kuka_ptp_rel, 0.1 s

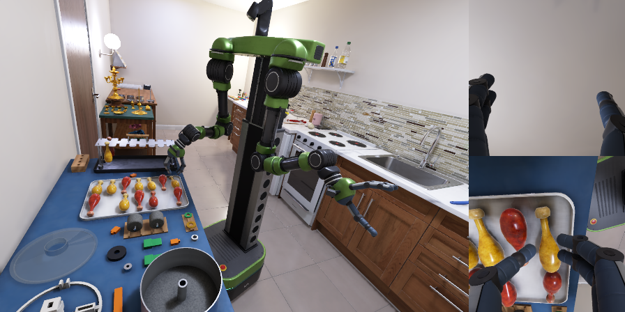R joints -20 -26 127 -23 -62 -138, 372 -149 75, 11 8 -99, -96 27 -9, 26, tips 0 -23 146, 12 21 146, -12 21 146. L joints 78 -8 131 1 -69 -1, 191 731 341, 22 97 8, 2 8 -100, 126, tips 0 75 145, 12 -74 147, -12 -74 147. Torso joints 674. Base. Camera 864 795 652, -65 -66 -39, -75 65 15

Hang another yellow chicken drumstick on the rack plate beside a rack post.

R: PTP_REL {A1 0.28, A2 0.01, A3 -1.34, A4 0.63, A5 1.72, A6 -0.79}
R: GRIP(26.3)
